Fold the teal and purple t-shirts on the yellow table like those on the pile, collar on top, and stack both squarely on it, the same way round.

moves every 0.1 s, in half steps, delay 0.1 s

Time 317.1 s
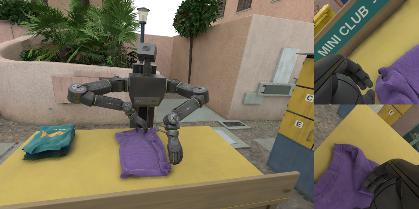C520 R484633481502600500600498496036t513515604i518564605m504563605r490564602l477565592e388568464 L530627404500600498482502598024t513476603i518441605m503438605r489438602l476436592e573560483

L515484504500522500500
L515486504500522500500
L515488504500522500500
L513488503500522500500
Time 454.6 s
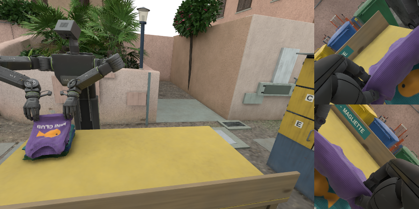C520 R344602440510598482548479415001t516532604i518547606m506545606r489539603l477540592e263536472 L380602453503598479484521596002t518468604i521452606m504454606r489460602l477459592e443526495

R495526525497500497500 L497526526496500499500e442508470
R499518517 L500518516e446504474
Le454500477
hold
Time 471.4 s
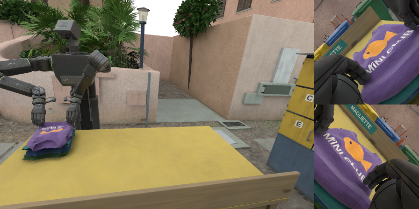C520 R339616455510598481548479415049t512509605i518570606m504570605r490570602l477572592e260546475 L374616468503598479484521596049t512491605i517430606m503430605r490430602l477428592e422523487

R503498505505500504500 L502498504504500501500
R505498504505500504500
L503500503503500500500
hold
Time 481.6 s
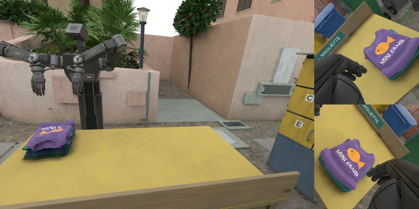C520 R328574480497600507549508413081t512489603i518589604m503590606r490590602l477586586e248516519 L373573495500600508484492598081t512511603i518413605m503410606r489410603l476412586e435493546

hold
hold
hold
hold
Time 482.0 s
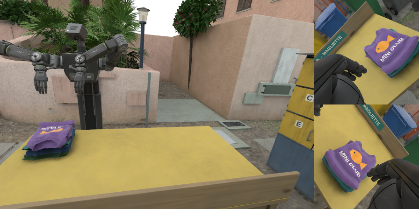C520 R331572484496600506550507414081t512489603i518589604m503590606r490590602l477586586e248515519 L375572500499600506483494598081t512511603i518413605m503410606r489410603l476412586e435493549

hold
hold
hold
hold
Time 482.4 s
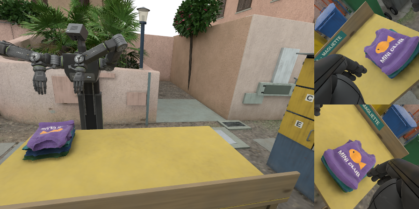C520 R330573482497600506550507414081t512489603i518589604m503590606r490590602l477586586e249516519 L374572498499600507483493598081t512511603i518413605m503410606r489410603l476412586e435493548

R505500507 L505500507 B500500500
hold
hold
hold
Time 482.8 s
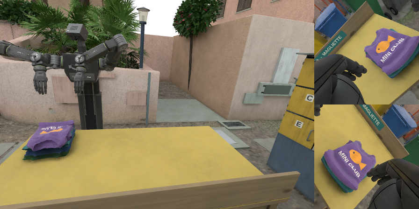C520 R330572483497600506550507414081t512489603i518589604m503590606r490590602l477586586e249516518 L375572499499600507483493598081t512511603i518413605m503410606r489410603l476412586e435493548

hold
hold
hold
hold
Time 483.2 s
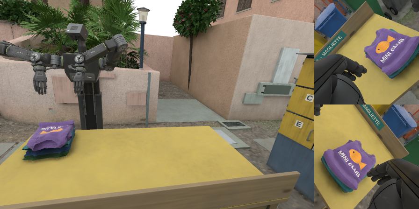C520 R330573482497600506550507414081t512489603i518589604m503590606r490590602l477586586e249516519 L375572498499600507483493598081t512511603i518413605m503410606r489410603l476412586e435493548

L505502504
hold
hold
hold
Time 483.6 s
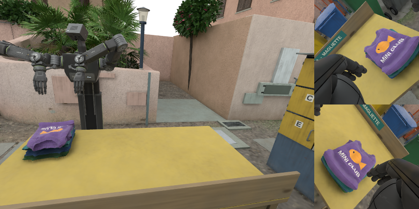C520 R330573482497600506550507414081t512489603i518589604m503590606r490590602l477586586e249516519 L375572498499600507483493598081t512511603i518413605m503410606r489410603l476412586e435493548

hold
hold
hold
hold
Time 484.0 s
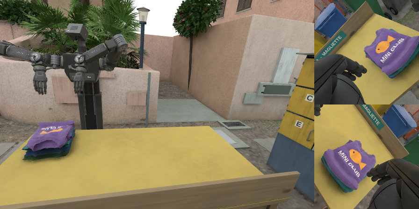C520 R330573482497600506550507414081t512489603i518589604m503590606r490590602l477586586e249516519 L375572498499600507483493598081t512511603i518413605m503410606r489410603l476412586e435493548

hold
hold
hold
hold
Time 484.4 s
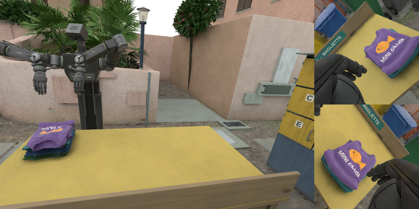C520 R330573482497600506550507414081t512489603i518589604m503590606r490590602l477586586e249516519 L375572498499600507483493598081t512511603i518413605m503410606r489410603l476412586e435493548

done
